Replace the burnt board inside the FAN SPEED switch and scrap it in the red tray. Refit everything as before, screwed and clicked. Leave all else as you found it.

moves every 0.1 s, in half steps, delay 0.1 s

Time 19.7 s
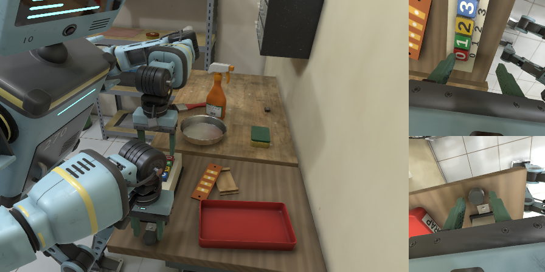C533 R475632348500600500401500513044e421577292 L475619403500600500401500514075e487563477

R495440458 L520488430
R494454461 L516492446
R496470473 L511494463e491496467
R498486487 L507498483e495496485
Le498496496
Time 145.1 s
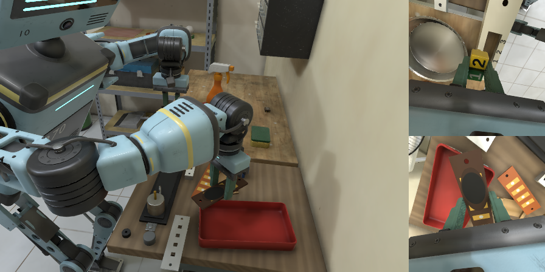C533 R520619367499600500445500583043e454572329 L478613458500600500401500513027e474569534

R556502460499534498500
R553506463499530498500
R539526475499522498500
R523546484499514498500
R512552492500508500500
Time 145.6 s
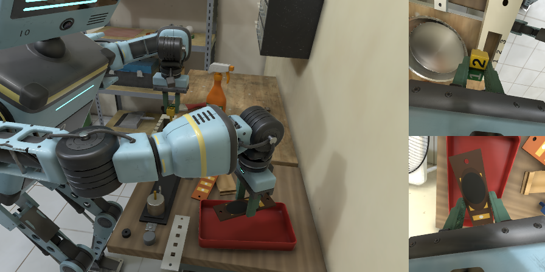C533 R532625359500600500467500594043e458575339 L478613458500600500401500514027e474569534

R505544497e500516504
R500524500
R500506500
hold
hold
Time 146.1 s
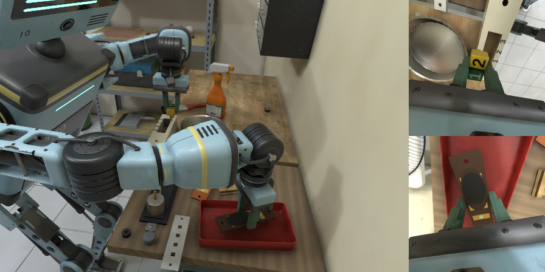C533 R533631359500600500468500595043e458578340 L478613458500600500401500513027e474569534

hold
R501500502
R502500504
R504500505
R504500505
R502504504
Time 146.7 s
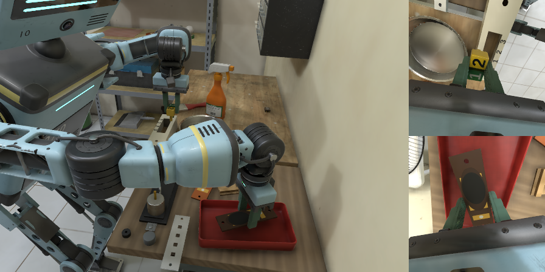C533 R534631359500600500468500595043e459578342 L478613458500600500401500513027e474569534

R500508500
R500510500
R500510500
R500510500
R500510500
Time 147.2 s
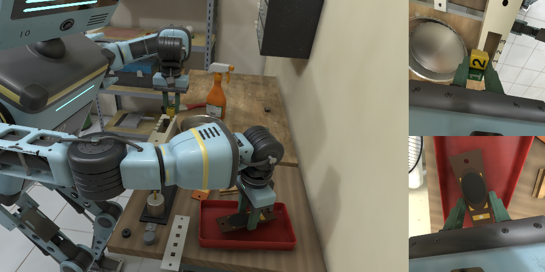C533 R534633360500600500468500595043e459579342 L478613458500600500401500514027e474569534

R500510500
R500512500
R500512500
R500510500
R500510500
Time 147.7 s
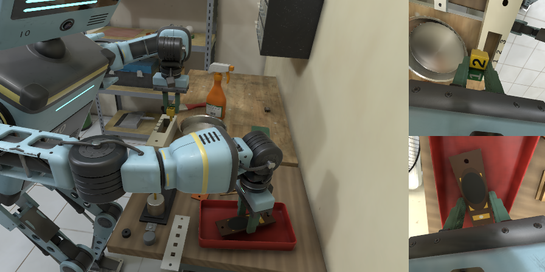C533 R534636360500600500468500595043e459581342 L478613458500600500401500514027e474569534

R500510500
R500510500
R500510500
R500510500
R500510500
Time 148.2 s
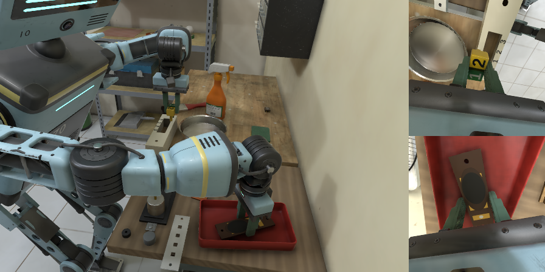C533 R534639360500600500468500595043e459582342 L478613458500600500401500514027e474569534

R500512500
R500500500
hold
hold
hold
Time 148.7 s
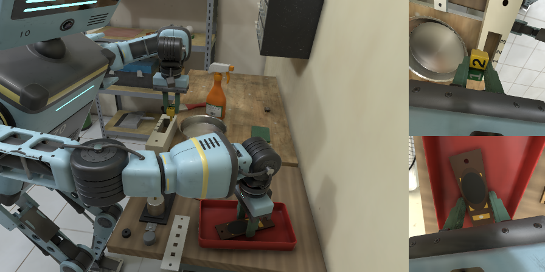C533 R534640359500600500468500595043e459583342 L478613458500600500401500514027e474569534

hold
hold
R500500500500500500510
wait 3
R500498500
R500484500
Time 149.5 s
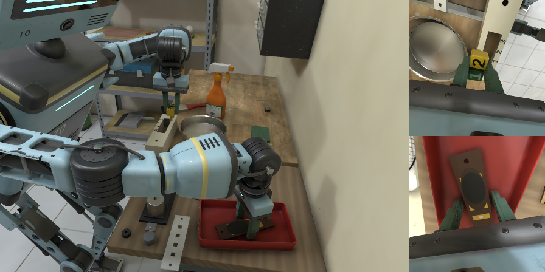C533 R534640359500600500468500595053e459583342 L478613458500600500401500514027e474569534

R501466502
R498450505500496500500
R493444512500492500503
R485458523500486500500
R478480537500478500500
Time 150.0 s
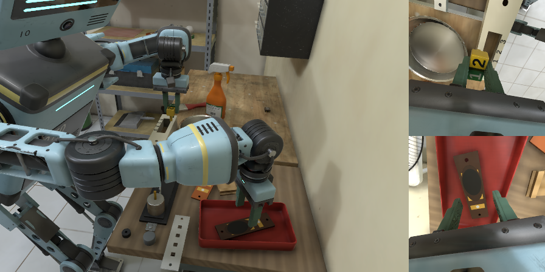C533 R532628362500600500462500593056e458577340 L478613458500600500401500514027e474569534

R472496547500470500500
R469502555500466500500
R467504556500464500500e498498492
R467504556501464502500e499496498
R467504556501466502500e502496504
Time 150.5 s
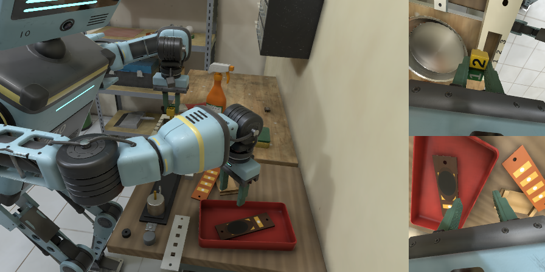C533 R523628377500600500435500576056e457577337 L478613458500600500401500514027e474569534

R468504558500466500500e503502507
R468504558500464500500e501504506
R467504556501464502500
R468504553501466502500
R470504552502468499500
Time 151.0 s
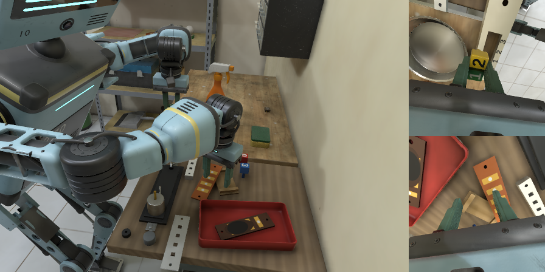C533 R514629392500600500414500550056e458577339 L478613458500600500401500514027e474569534

R476504543502476499500
R484502528500484500500
R493500512500492500500
hold
hold
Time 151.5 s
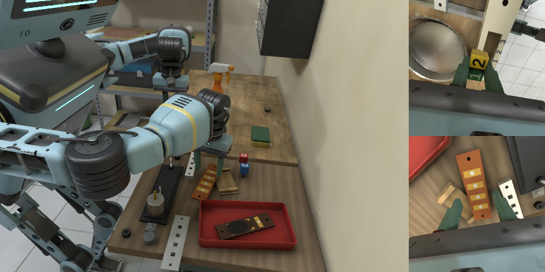C533 R510629399501600500408500538056e459578341 L478613458500600500401500514027e474569534

R500504500504500500500
R500510500510498497500
R502518499513498494500
R502522499513500494500
R500528500
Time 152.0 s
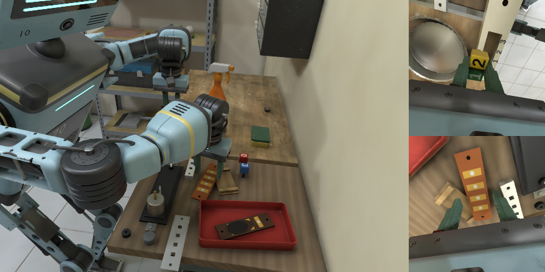C533 R511633399504600508407500537056e457582337 L478613458500600500401500514027e474569534

R499530503
R499520503502500499500
R500506500
Re502492499
hold
